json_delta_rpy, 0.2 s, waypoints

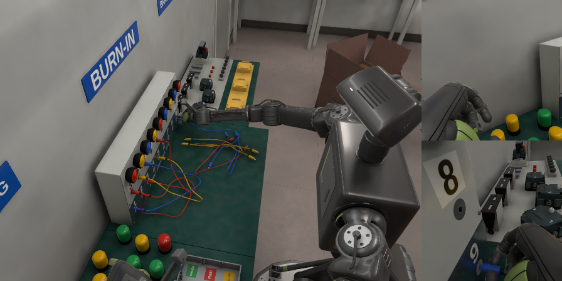R 686 -530 42, 69 -1 -72, -1 -100 1, 0, tips 17 37 106, 18 59 108, 7 46 63, -10 43 55, -22 42 51. L 563 301 239, 23 -51 -83, -95 8 -31, 10, tips 18 -30 106, 18 -65 108, 6 -44 74, -10 -40 67, -21 -39 59. Base. Camera 294 647 1030, 15 -73 -67, -98 -20 1

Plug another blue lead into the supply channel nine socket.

{"right": {"position": {"x": 9.3, "y": 7.6, "z": 2.7}, "rotation": {"roll": 0.1, "pitch": -0.3, "yaw": 0.4}, "thumb": {"thumb_x": 3.6, "thumb_y": 17.7, "thumb_z": -11.0}, "index": {"index_x": 4.1, "index_y": -18.4, "index_z": -12.2}, "middle": {"middle_x": 0.0, "middle_y": 0.0, "middle_z": 0.1}, "ring": {"ring_x": -0.2, "ring_y": 0.3, "ring_z": 0.6}, "little": {"little_x": 0.3, "little_y": -0.1, "little_z": 0.1}}, "left": {"position": {"x": 0.1, "y": 0.4, "z": -0.2}, "thumb": {"thumb_x": -0.1, "thumb_y": -0.2, "thumb_z": 0.0}, "index": {"index_x": 0.1, "index_y": -0.2, "index_z": 0.0}, "middle": {"middle_x": -0.3, "middle_y": -0.3, "middle_z": -0.3}, "ring": {"ring_x": -0.1, "ring_y": -0.3, "ring_z": -0.4}, "little": {"little_x": -0.3, "little_y": -0.6, "little_z": -0.1}}}
